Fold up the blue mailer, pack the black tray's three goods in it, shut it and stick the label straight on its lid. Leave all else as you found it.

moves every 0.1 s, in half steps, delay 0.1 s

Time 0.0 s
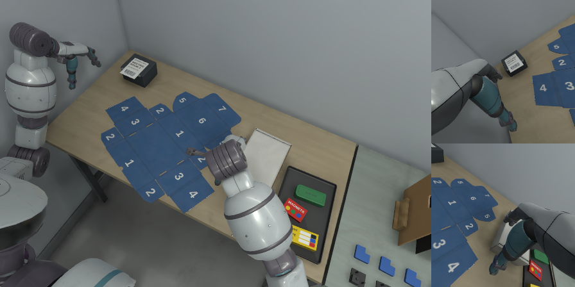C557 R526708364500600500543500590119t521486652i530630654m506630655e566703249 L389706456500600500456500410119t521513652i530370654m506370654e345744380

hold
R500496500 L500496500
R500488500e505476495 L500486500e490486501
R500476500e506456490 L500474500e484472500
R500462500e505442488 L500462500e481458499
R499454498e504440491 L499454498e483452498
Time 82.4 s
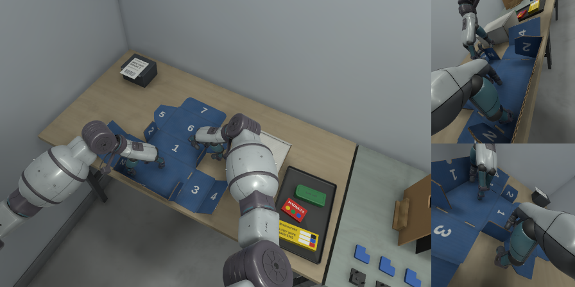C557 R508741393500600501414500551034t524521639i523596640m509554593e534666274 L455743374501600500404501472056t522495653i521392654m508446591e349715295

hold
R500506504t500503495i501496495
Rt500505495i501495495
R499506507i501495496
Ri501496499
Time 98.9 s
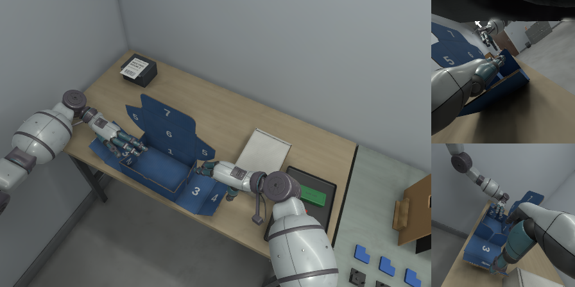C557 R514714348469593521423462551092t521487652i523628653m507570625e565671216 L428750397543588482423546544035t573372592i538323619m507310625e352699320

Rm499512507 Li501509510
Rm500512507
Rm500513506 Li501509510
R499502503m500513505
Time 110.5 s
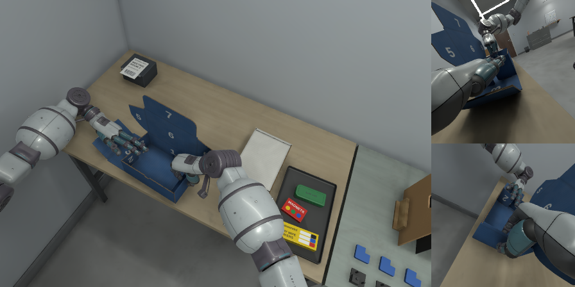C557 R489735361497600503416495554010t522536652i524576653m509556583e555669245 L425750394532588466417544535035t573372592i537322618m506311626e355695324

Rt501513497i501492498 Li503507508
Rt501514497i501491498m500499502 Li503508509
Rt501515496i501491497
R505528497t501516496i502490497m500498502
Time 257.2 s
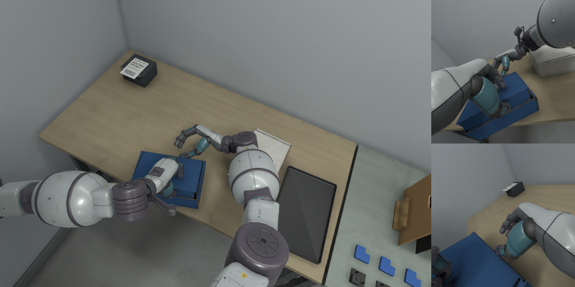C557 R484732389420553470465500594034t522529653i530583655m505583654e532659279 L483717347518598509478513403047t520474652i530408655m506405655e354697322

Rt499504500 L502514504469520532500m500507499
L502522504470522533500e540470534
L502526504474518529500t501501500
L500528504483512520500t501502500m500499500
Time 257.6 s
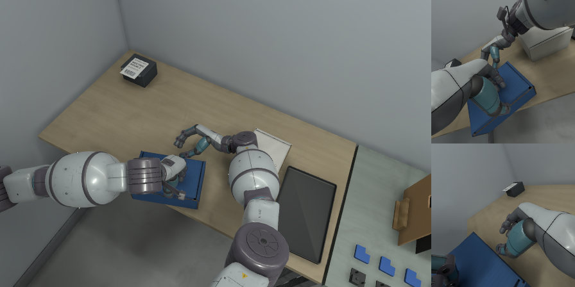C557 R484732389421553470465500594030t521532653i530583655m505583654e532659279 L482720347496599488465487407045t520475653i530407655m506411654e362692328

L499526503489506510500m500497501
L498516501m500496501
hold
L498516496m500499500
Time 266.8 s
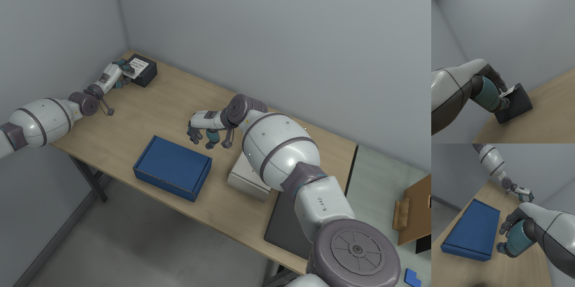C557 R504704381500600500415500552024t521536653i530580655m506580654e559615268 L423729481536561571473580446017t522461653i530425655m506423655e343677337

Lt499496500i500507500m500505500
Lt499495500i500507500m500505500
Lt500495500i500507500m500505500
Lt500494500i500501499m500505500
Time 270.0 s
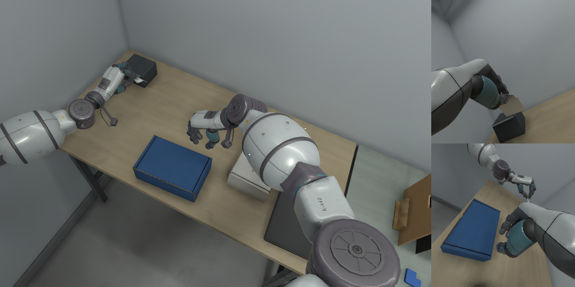C557 R503704381500600500415500552024t521536653i530580655m506580654e559615268 L435705452535556575477583449000t521452653i530437654m506433653e324683324

L577482418505496497500t502493498i499505498e521526489
L573482414504496498500t502494498i499504498m500501500e521526485
L567486412t502495498e519524484
L563494407e518526482
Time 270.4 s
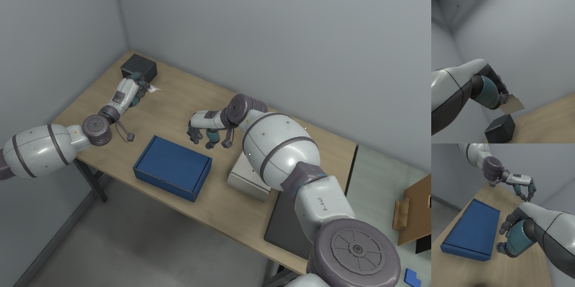C557 R504704381500600500415500552024t521536653i530580655m506580654e559615268 L450701436533554578479584451000t521452653i529437654m506433653e327688322

L558502403t502494498e516530478
L556504402e518530478
L556502402t502493498e520530477
L553504401t503492498i500505498e523532475
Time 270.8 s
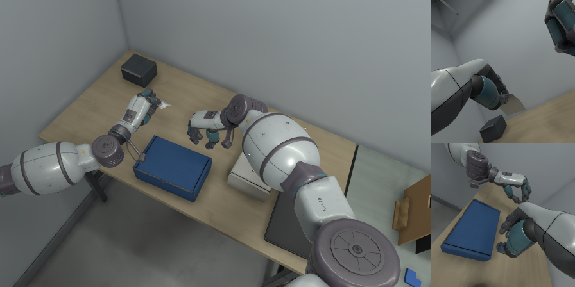C557 R504704381500600500415500552024t521536653i530580655m506580654e559615268 L462701416533554578479584450000t521452652i529437654m506433654e331693318

L555504400m500502499e528536472
L549506399e528536470
L544504397t502494498i500505498m500501499e524534468
L531508394e517534462
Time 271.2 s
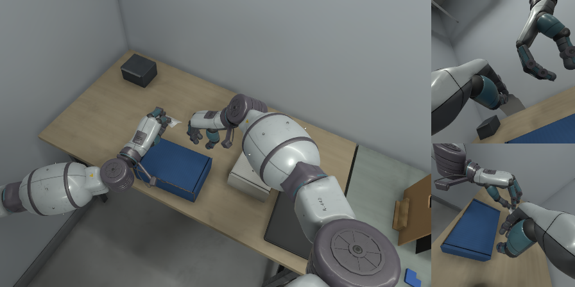C557 R504704381500600500415500552024t521536653i530580655m506580654e559615268 L472702396533554578479584451000t521452652i530437654m506433653e336700312

L523510392t502493498e510532459
L515512389t502494499i500504499e504532455
L510512392t502493498i500505498e503530453
L506510423t503492498i499506498m500502500e501520466
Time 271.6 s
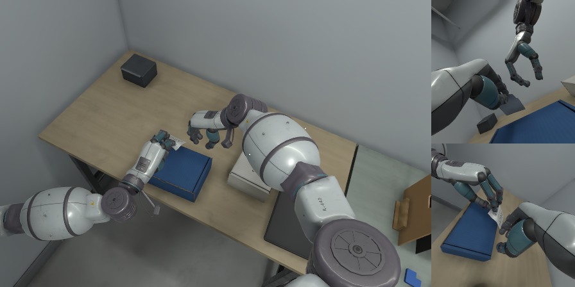C557 R503704381500600500415500552024t521536653i530580655m506580654e559615268 L477704373533554578479584451000t521452653i530436654m506433653e338707304

Lt503492497i499507497m500502499
L501498497502500499500t503491497m500503499
Lt502494498i500505498m500502499
Li500505499
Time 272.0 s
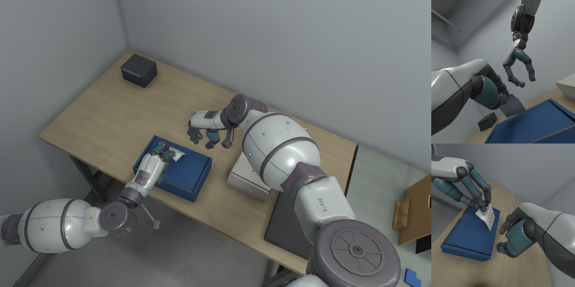C557 R504704381500600500415500552024t521536653i530580655m506580654e559615268 L477704366533553578479585451000t521452652i529437654m506433653e338709300

L502500499498500496500
L507500496494496488500
L512502496492496484500
L508500498494496488500
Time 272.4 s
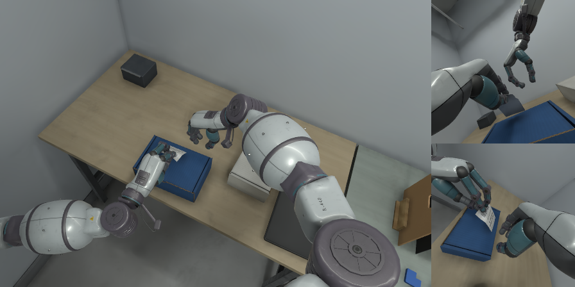C557 R503704381500600500415500552024t521536653i530580655m506580654e559615268 L478704366535553577485584449000t521452652i530437655m506433653e339710298

L503506501
L500522500
R484506499500498500500 L498538496503500501500
R448522499500494500500 L495542489506500499500e491504487
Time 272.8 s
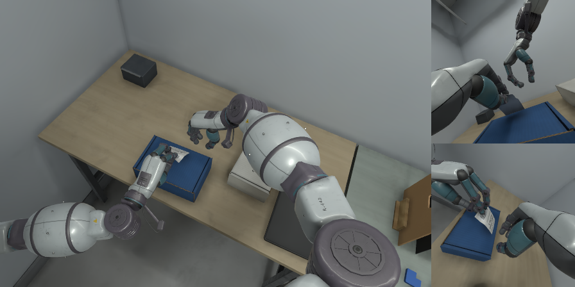C557 R503704381500600500415500552024t521536653i530580655m506580654e559615268 L479707366536554576488584447000t521452653i530437655m506433653e341712296

R418540497500492500500 L495542485509500495500e490506485
R410550494500492500500 L491542482511500495500e491508482
R420552489502494499500 L491544482512500496500e494510479
R437554483502496499500 L494540483512498496500e497508481
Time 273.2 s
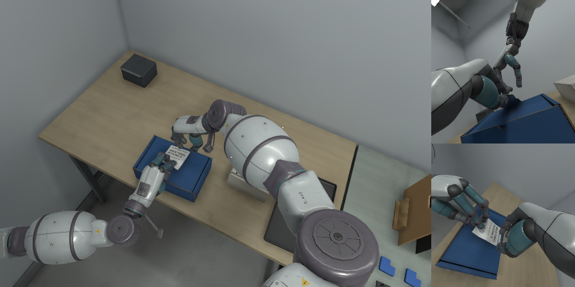C557 R488712380500600499412500548024t521536653i530580655m506580654e554618273 L478716363537548580490587452000t521452653i530437655m506433653e340714293

R454548481 L497534486510498497500
R478532487 L499522489
L499508498502500499500
hold
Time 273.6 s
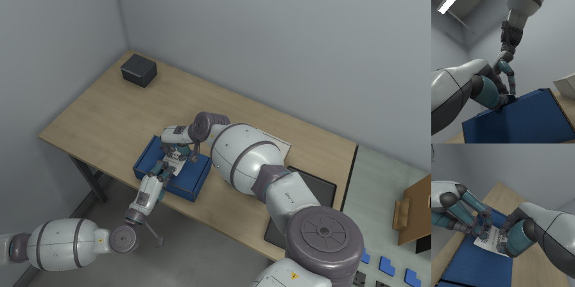C557 R480720377501600500412500547024t521536653i530580655m506580654e552621275 L477721360537542583492590457000t521452653i530437655m506433653e340715290

hold
hold
hold
L496500502500504500500
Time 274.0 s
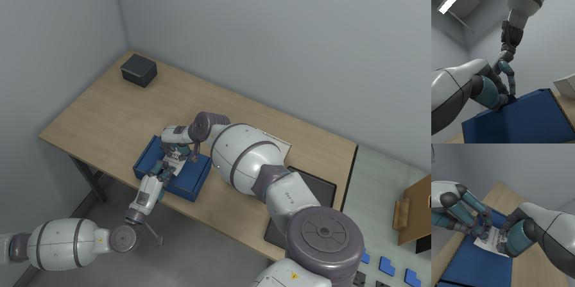C557 R480720377500600500412500547024t521536653i530580655m506580654e552621275 L477721361537542583492590457000t521452653i530437655m506433653e340715290

R499502503 L494500501500506500500
R498516505 L494500501500506500500
R497530508
R498538505
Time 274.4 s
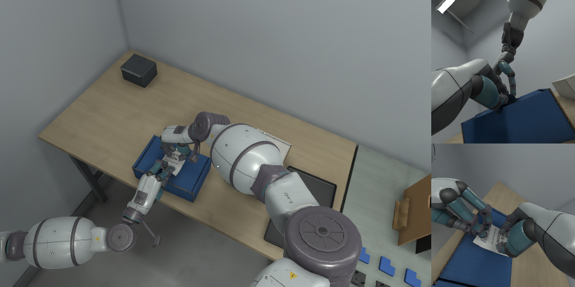C557 R480722378500600500412500547024t521536653i530580655m506580654e551622275 L476721361540542581491590458000t521452653i530437655m506434653e337714291

R500532504
R500530500 Lt503491498i500506498m500501500
R502532499t498501500i499502500 Lt503489497i500506497
Lt504488497i499507497
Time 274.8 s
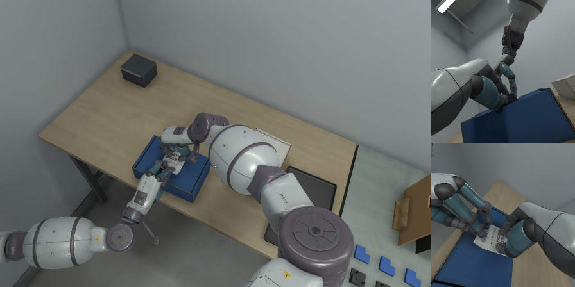C557 R480723379500600500412500547024t523535653i530578654m506580654e550624277 L476721361540542581491590458000t521453653i530437655m506434653e337713291

Ri500504501m500501501 Lm500502499
Rt498501500i500503501 Li499509497m500503499
Rt499505499i500499500m500499500 Lt502495498i500505498m500501499
Rt499509498i500497499m500498499 L502492504t500501500i501500500m501500500
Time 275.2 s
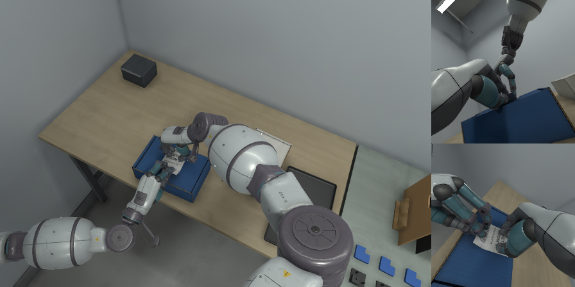C557 R480723379501600500412501547024t523535653i530578654m506580654e549624277 L476722360540542581491590458000t522452653i530437655m506434654e337714291

Rt500511498i500496499 L503490505m500499500
Rm500498499 L503488505i500498500m500498500
Rt500512497i500494499m500498500 L503490505t500500499i500498500
R502530499i500495499 L501492506t501500499i500497500m500498500
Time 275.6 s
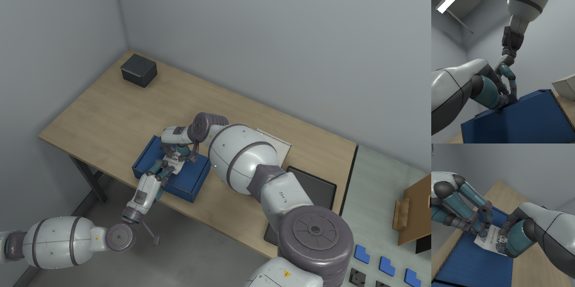C557 R480723379501600499412501547022t523536653i530578653m506578653e550624277 L476720361540542581491590458001t521455654i530436655m506432653e337714291

Rt500510498 L501492506t501503499i500494500m500495500
Rt500505499i500498500 L501490506t501507499i500488500m500491500
Rt500501500i500499500m500502500 L503490505t500511499i500486500m500488501
Rt500500501i500500501m500502501 L503494505t500514499i500486500m500488501
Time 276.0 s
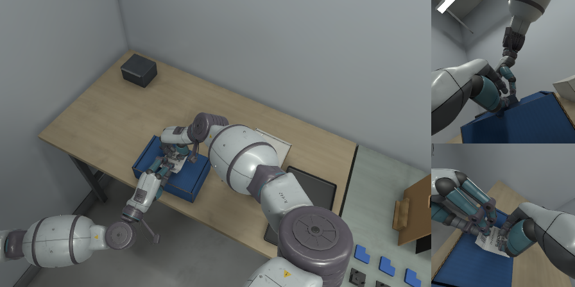C557 R479724379500600500412500547013t522542651i530576653m506576653e550624277 L476719362540542581491590458016t522462653i530427655m506426653e337713291

Rt499498501i500501501m500502501 L503494505t500515499i500488500m500488501
Rt499497501i500502501m500502501 L503496505t501515499i500490500m500491500
Ri500503501 L500496500
Rt499496501 L496502493t501509500
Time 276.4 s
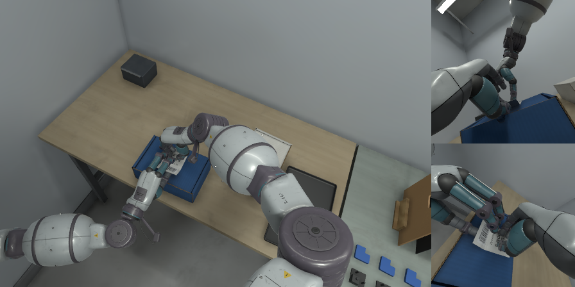C557 R479724379500600500412500547014t522542651i530575653m506577653e550625277 L476717362540542581491590458044t521476652i530412655m506412654e337713292

L495504485t501506500
Rt499495502i500504501m500503501 L494504479
L492504475t500504500
L490502471t500503500
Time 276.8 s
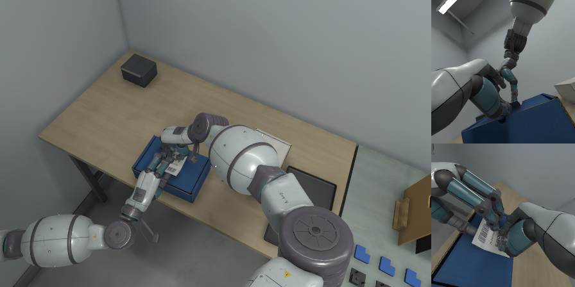C557 R479724379500600500412500547014t523542651i530576653m506578653e550624276 L475717361540542582491590458047t522478653i530411655m506411654e337713291

L491502469t499503500
L490500476t499502501e487498493
L495502489t499501501e491496500
Lt499499501
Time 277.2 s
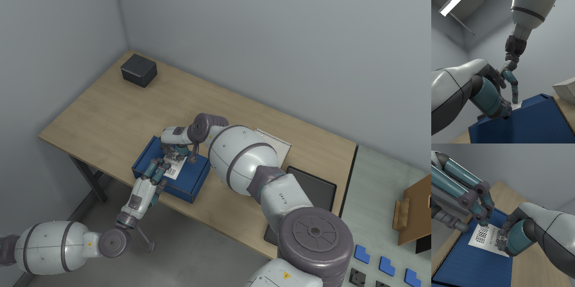C557 R479723379500600500412500547015t524543652i530577653m506579653e550624277 L473716355540542581491590458049t522479653i530411655m506411654e334714289

hold
Rt498494501 Lt499498500
hold
Lt500497500
Rt498495501 Lt500496500
Rt498497501i500502501m500501501 L503504505
Rt498498501i500501501 L504506507t500498500
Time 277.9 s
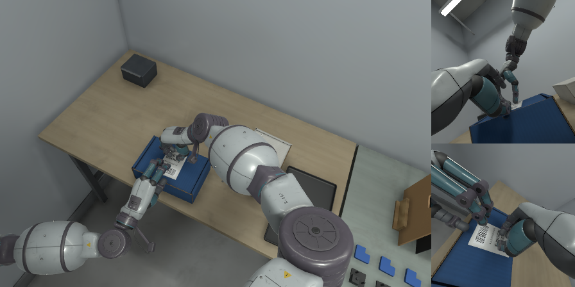C557 R479724379500600500412500547015t524542651i530576653m506578653e550624276 L473716355540542581491590458044t521475653i530411655m506411654e333713289

Rt498499501
hold
Rt498498501
Rt498497501i500502501
Rt498496501
R501518497t498495501i500503501 L488494481
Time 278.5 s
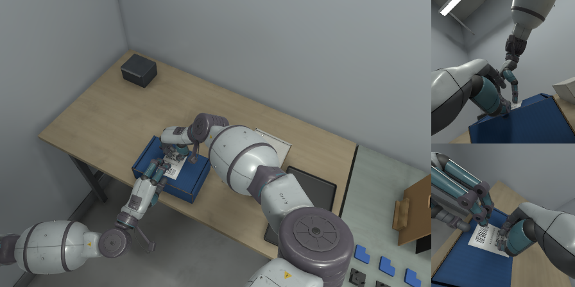C557 R479723379500600500412500547015t524542652i530576653m506578654e550624276 L473717355540542581491590458043t521474653i530411655m506411654e334713289

R497498495499502498500m500502501 L469478448
R488482477 L449462439492500506500e442488478
R476470454500502500500 L433446458483500515500e429470498
R472478440t499497501i500502500 L423438481476502523500e421452518
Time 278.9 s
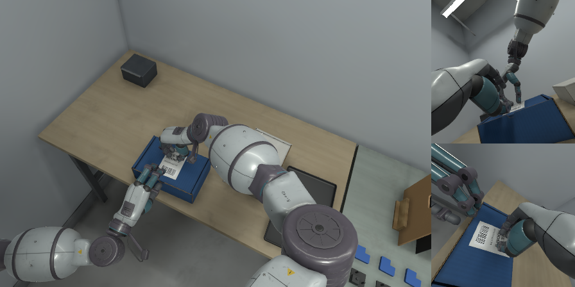C557 R479722377500600500412500548021t522538652i530579654m506580654e551622276 L468713348540545580490589456043t521474653i530411655m506411654e327713286

R474510439i500501500 L419440490472502528500e422444528
R480536456 L438458493478502523500
R489544479 L470480499488500513500
R500532496
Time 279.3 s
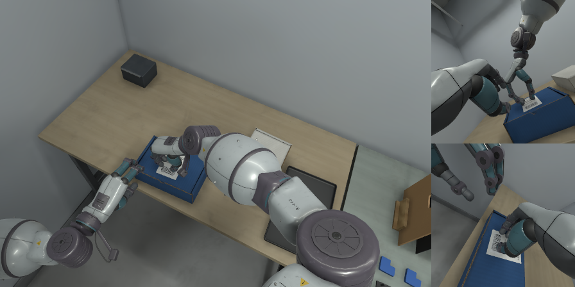C557 R473721366500600500412500548024t522535653i530580654m506580655e555617272 L453702344532563571475578442043t521474653i530411655m506411654e313703290

R502518499
L500504500500500500500
Rt499500500
hold
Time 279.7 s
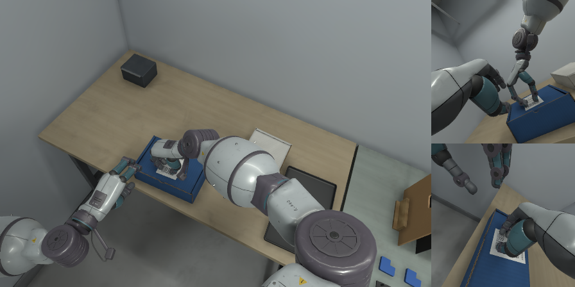C557 R473724366500600500412500548024t522536653i530580654m506580654e555618272 L452701344531564570474576441043t521474653i530411655m506411654e313702291

hold
Rm499501500
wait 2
L500502500
Rm500501501
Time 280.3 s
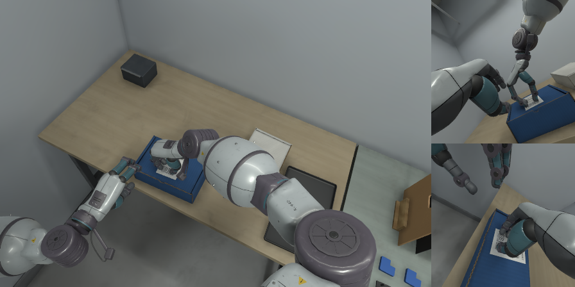C557 R473724366501600500412501548024t521536653i530580654m505580654e554618273 L452701344531564570474576441043t521474653i530411655m506411654e313702291

hold
Rt499499500m501501501
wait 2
R505470497t499497501i500503501m500505501 Lt500502500i500498500m500498500
R513430491t499492501i500508501m500509501 Lt500506500i500494500m500494500
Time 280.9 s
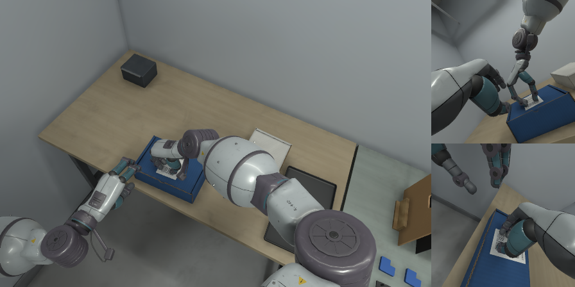C557 R473724366501600500412500548024t521536653i530580654m506580654e554618273 L452701344531564570474576441043t521474653i530411655m506411654e312702291

R540414477t500490500i500510500m500511500 Lt500509500i500492500m500491500
R566434453t501489500i500511500m500510500
R585460439t501490499i500510499m500509499
R591464440t501492500i500508500m500507500
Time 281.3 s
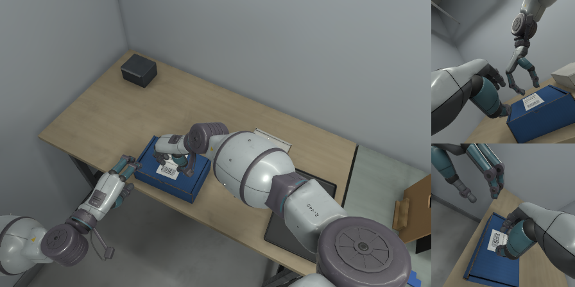C557 R480711361501600500412500548044t521526653i530590655m506591655e561609264 L452701344531564570474576441058t521481653i530403655m506402654e312702291

R592468442
R592468442t500497500m500502500
R589466441i500501500
R584470444
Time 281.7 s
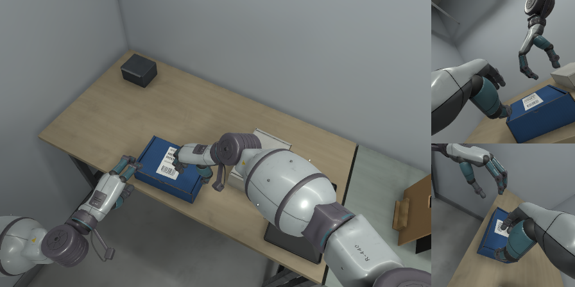C557 R499703349500600501412500548059t522518653i530598655m506598655e572606246 L452701344531564570474576441060t521482653i530402655m506401654e312702291

R555480463
R524494486
hold
hold
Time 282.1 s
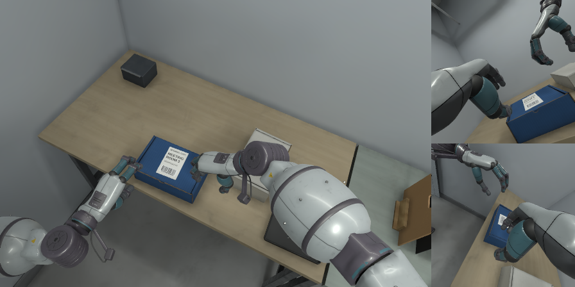C557 R511699341500600501412500548060t521518653i530598655m506598654e577606234 L452701344531564570474577441060t521482653i530402655m506401654e312702291

hold
hold
R501500497 L501500497
R501502497 L500500496
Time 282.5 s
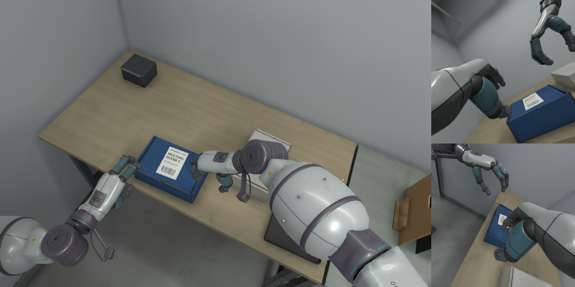C557 R510699342500600500412500548060t521518653i530598655m506598654e577606235 L452701344531564570474576441060t521482653i530402655m506401654e312702291

hold
L499500498
hold
hold
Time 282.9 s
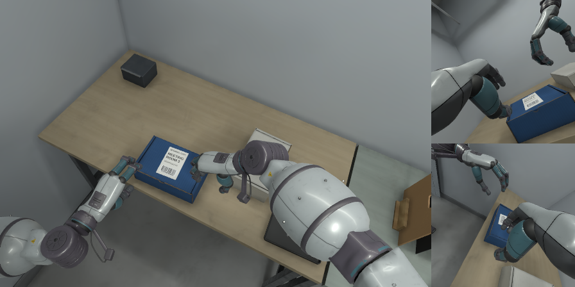C557 R511699342500600500412500548060t521518653i530598655m506598654e577606234 L452701344531565570474576441060t521482653i530402655m506401654e312702291

hold
hold
hold
hold
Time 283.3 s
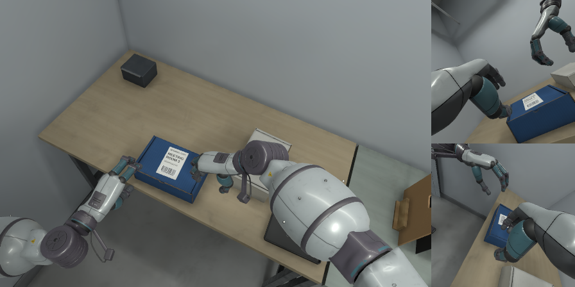C557 R511699341500600500412500548060t521518653i530598655m506598654e577606234 L452701344531564570474576441060t521482653i530402655m506401654e312702291

hold
hold
hold
hold
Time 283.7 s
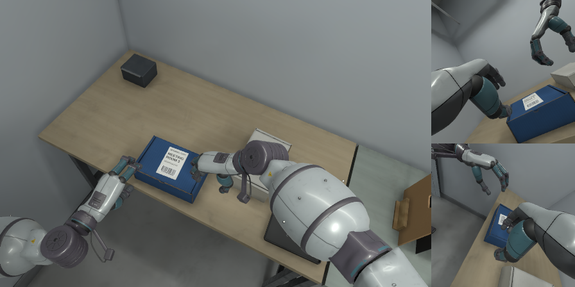C557 R511699342500600500412500548060t521518653i530598655m506598654e577606234 L452701344531564570474576441060t521482653i530402655m506401654e312702291

done
